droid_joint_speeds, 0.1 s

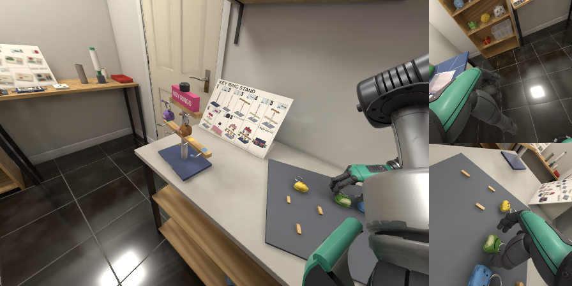R joints 143 42 97 85 -111 -96 -158, 193 -637 855, 0 0 -100, 78 62 0, 58, tips 15 10 124, 24 83 125, 7 84 125, -10 40 66, -21 40 59. L joints 96 141 -39 127 115 -84 35, 253 463 1117, 11 -17 -98, -82 -57 1, 96, tips 15 12 123, 21 -106 124, 4 -106 125, -13 -107 122, -28 -104 102. Torso joints 161. Base. Head -31 23. Camera 184 -48 1220, 68 -48 -56, -50 -86 12

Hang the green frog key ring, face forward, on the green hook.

[-0.09, 0.10, 0.15, 0.00, 0.04, 0.13, -0.06, 0.40, 0.000, 0.000, 0.000, 0.000, 0.000, 0.000, 0.000, 0.000, 0.000, 0.000, 0.000, 0.000, 0.000, 0.000, 0.000, 0.00, 0.00, -0.01, 0.00, 0.00, 0.00, 0.00, 0.00, 0.000, 0.000, 0.000, 0.000, 0.000, 0.000, 0.000, 0.000, 0.000, 0.000, 0.000, 0.000, 0.000, 0.000, 0.000, 0.000, 0.000, 0.000, 0.00, 0.00, 0.00]
